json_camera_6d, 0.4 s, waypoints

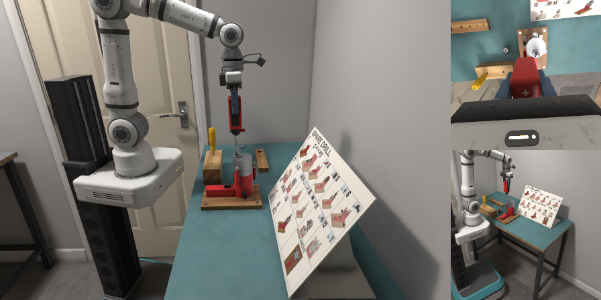R 32 -139 908, 6 92 40, -3 40 -92, 42. Camera 564, -5 -92 -39
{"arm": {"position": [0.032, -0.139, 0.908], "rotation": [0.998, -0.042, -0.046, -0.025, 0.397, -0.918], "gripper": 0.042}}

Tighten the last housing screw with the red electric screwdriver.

{"arm": {"position": [0.031, -0.136, 0.910], "rotation": [0.998, -0.041, -0.046, -0.025, 0.398, -0.917], "gripper": 0.028}}
